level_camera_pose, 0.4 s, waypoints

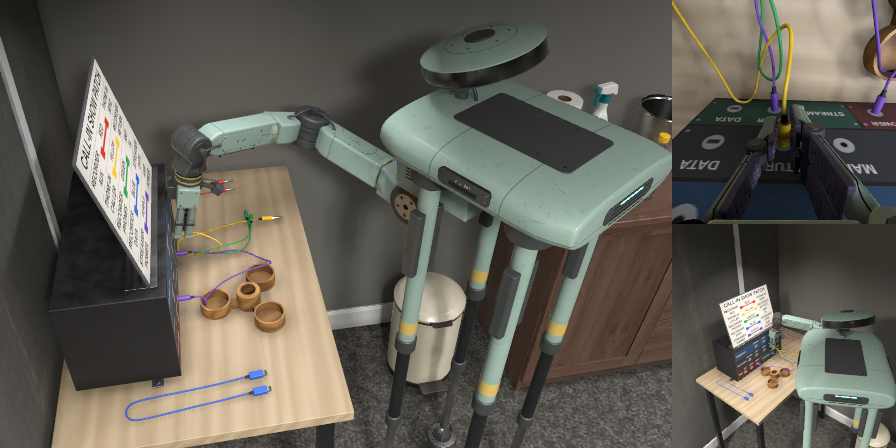R -348 1024 1249, -18 98 -4, 23 0 -97, 13. Base. Camera 1154, 2 62 78, 100 -3 0
R413756562482598496523500403013 B500500500

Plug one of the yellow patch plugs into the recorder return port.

R413756562482598496523500403023
